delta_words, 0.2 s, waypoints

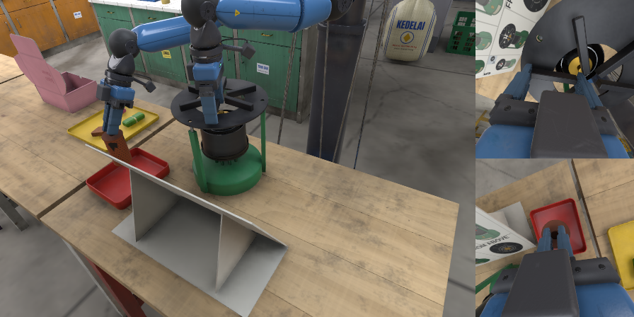R -377 444 678, -34 87 -36, -73 0 68, 14. L -81 371 628, 0 100 0, 11 0 99, 82. Base. Camera 639, -4 65 76, 100 7 0

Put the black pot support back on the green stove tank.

R right 1 up 1 away 1 tipaway 0 close 14 L down 5 away 1 tipaway 1 close 10 B500500500
